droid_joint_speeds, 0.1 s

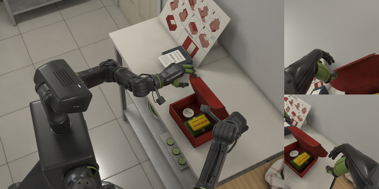R joints 93 39 -75 86 84 -62 31, 594 -105 1080, -1 27 -96, 93 37 9, 29, tips 15 25 124, 24 69 125, 6 70 124, -10 41 66, -21 39 59. L joints 53 32 -50 127 -9 -91 67, 553 144 1091, 73 2 -68, -67 -22 -72, 32, tips 15 -23 124, 23 -70 126, 6 -71 125, -10 -41 67, -21 -39 59. Torso joints 397. Base. Camera 89 -696 2244, 18 58 -80, 95 -32 -2

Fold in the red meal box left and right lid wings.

[0.08, -0.29, -0.06, -0.27, -0.15, -0.09, 0.22, 0.66, 0.000, 0.000, 0.000, 0.000, 0.000, 0.000, 0.002, 0.004, 0.009, 0.000, 0.000, 0.000, 0.000, 0.000, 0.000, 0.13, 0.18, 0.57, -0.18, 1.18, -0.02, -0.25, 0.66, 0.000, 0.000, 0.000, 0.000, 0.000, 0.000, 0.000, 0.000, 0.000, 0.000, 0.000, 0.000, 0.000, 0.000, 0.000, -0.003, 0.000, 0.000, 0.00]
